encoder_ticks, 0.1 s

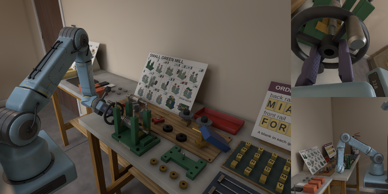R joints -23 50 4 124 -104 116 -87, 424 -14 936, 0 -100 -1, -71 -1 70, 30. Torso joints 515. Base. Camera 0 -670 1369, 64 64 -42, 71 -71 -1
1790,2620,2097,3463,869,3371,1057,30,515,0,0,2048

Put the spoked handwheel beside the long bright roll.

1793,2620,2093,3467,864,3369,1064,0,515,0,0,2048
